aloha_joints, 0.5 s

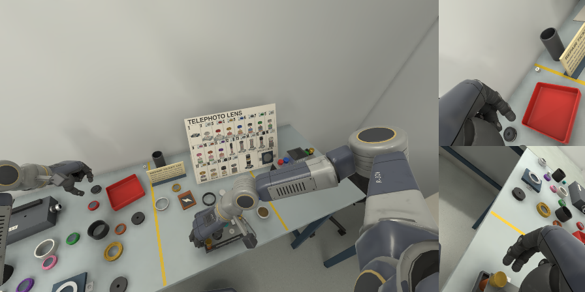R joints 30 82 -121 107 91 -30 -32, 306 7 89, 1 -1 -100, -20 98 -1, 31, tips 15 24 125, 24 70 126, 7 69 125, -10 40 66, -22 39 59. L joints 77 47 -58 96 54 -82 -13, 483 399 192, 0 0 -100, -99 17 0, 21, tips 15 -22 125, 15 -72 126, 6 -44 74, -10 -40 66, -21 -39 60. Torso joints 688. Base. Camera 115 -6 702, 70 -8 -71, -11 -99 0
[1.343, 0.827, -1.005, 1.684, 0.940, -1.429, -0.231, 0.22, 0.015, -0.022, 0.125, 0.015, -0.072, 0.126, 0.006, -0.044, 0.074, -0.010, -0.040, 0.066, -0.021, -0.039, 0.060, 0.523, 1.427, -2.115, 1.873, 1.591, -0.515, -0.554, 0.32, 0.015, 0.024, 0.125, 0.024, 0.070, 0.126, 0.007, 0.069, 0.125, -0.010, 0.040, 0.066, -0.022, 0.039, 0.059, 0.688, 0.000, 0.000, 0.000]

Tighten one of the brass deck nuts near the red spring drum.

[1.344, 0.827, -1.005, 1.685, 0.940, -1.429, -0.231, 0.22, 0.015, -0.022, 0.124, 0.015, -0.072, 0.126, 0.006, -0.043, 0.074, -0.010, -0.040, 0.066, -0.021, -0.039, 0.060, 0.520, 1.328, -1.986, 1.771, 1.802, -0.782, -1.008, 0.32, 0.014, 0.023, 0.125, 0.024, 0.069, 0.126, 0.007, 0.069, 0.125, -0.010, 0.040, 0.066, -0.021, 0.039, 0.060, 0.688, 0.000, 0.000, 0.000]
